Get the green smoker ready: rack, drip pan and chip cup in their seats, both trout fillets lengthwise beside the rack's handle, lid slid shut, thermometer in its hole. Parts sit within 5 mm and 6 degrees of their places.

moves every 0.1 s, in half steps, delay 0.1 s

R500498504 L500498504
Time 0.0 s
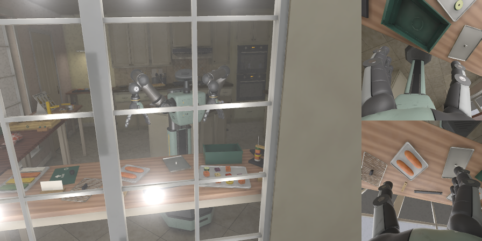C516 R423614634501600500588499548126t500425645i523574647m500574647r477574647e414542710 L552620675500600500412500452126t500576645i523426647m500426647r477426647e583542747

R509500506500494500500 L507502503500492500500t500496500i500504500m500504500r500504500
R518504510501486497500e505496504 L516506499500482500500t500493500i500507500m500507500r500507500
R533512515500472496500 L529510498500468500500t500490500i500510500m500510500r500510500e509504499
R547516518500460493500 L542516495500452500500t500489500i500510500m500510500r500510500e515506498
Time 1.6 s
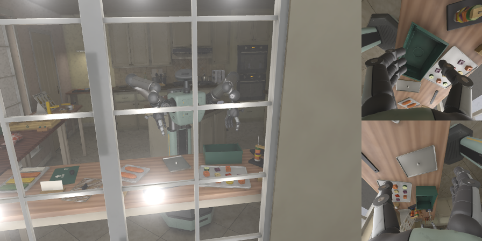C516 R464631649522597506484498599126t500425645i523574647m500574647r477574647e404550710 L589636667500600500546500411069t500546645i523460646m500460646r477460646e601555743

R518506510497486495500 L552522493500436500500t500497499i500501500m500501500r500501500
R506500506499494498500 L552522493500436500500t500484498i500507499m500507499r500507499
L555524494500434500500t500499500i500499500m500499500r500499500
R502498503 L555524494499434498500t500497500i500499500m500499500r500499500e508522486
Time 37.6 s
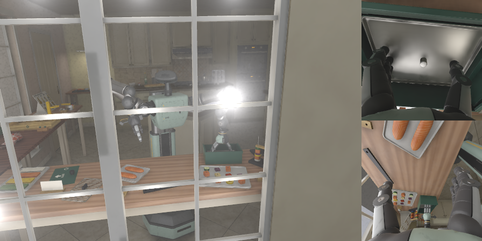C516 R426633627523597506476500597126t500425645i523574647m500574647r477574647e363551686 L567684663498600499600502501126t500575645i523426646m500428647r477426647e592581729

L499476503t500490502i500508500m500506500r500507500
L498458501t500485503i500511500m500509500r500510500
L501442502t500485502i500511500m500510500r500510500
L499428494500498500500t500488501i500511500m500511500r500511500
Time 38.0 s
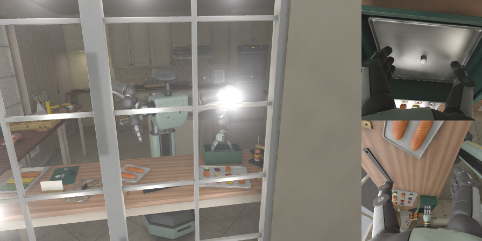C516 R426633627523597506476500597126t500425645i523574647m500574647r477574647e363551686 L567679663497600499600503501121t500572644i523434647m500433647r477433647e592579730

L493420478500496500500t500491500i500511500m500511500r500511500
L486436459502482499500t500494500i500511500m500511500r500511500e461468468
L480462437502460499500t500494500i500511500m500512500r500511500
L476484421501448497500t500493500i500511500m500512500r500511500
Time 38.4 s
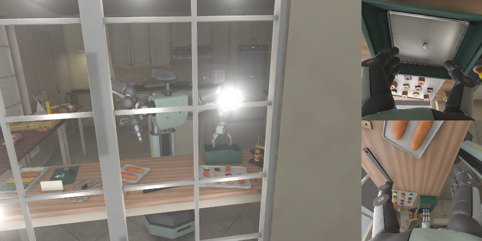C516 R426633627523597506476500597126t500425645i523574647m500574647r477574647e363551686 L565664658498600499600503507096t500560645i523447647m500446647r477446647e587571729

L474496413501446497500t500492500i500512500m500512500r500511500
L473502415502448499500t500491500i500512500m500512500r500511500e423508419
L473500423501454497500t500490500i500512500m500512500r500512500e419508428
L481496439500464496500t500490500i500512500m500512500r500512500e433516443
